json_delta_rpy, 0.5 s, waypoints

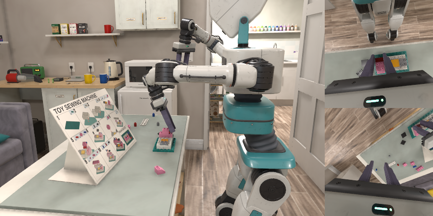R 353 -313 1141, 15 -13 -98, 68 73 0, 41. L 373 -42 901, -39 -2 -92, -4 100 0, 31. Base. Camera 244 1165 1303, 14 -96 -24, -99 -14 -2

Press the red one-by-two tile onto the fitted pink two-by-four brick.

{"left": {"position": {"x": 0.1, "y": -0.6, "z": -11.7}, "grip": 0.00}}
